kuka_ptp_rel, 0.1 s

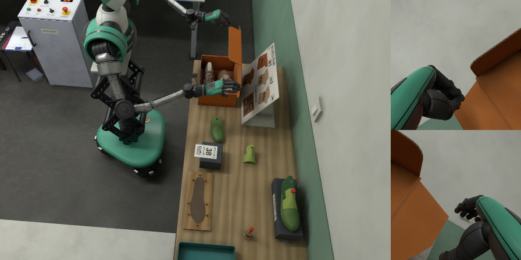R joints 22 47 -29 101 -41 -24 92, 638 -262 268, 85 9 -52, 52 -1 85, 82, tips 15 -2 125, 21 95 125, 4 95 125, -12 96 122, -27 93 108. L joints 48 59 -60 112 -29 -41 95, 614 193 315, 83 -11 -54, -54 6 -84, 0, tips 13 -46 121, 22 -49 125, 4 -51 126, -13 -48 121, -27 -50 109. Torso joints 367. Base. Camera 458 -1384 1513, 0 57 -82, 100 5 4

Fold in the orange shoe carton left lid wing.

R: PTP_REL {A1 1.88, A2 0.38, A3 -0.55, A4 -1.56, A5 1.45, A6 0.95, A7 -0.42}
R: GRIP(82.2)
L: PTP_REL {A1 -0.42, A2 1.59, A3 0.05, A4 -2.24, A5 -4.65, A6 1.88, A7 6.25}
L: GRIP(0.5)
L: SET_thumb({thumb_x 0.4, thumb_y -2.0, thumb_z -0.6})
L: SET_index({index_x -0.1, index_y 1.5, index_z -0.3})
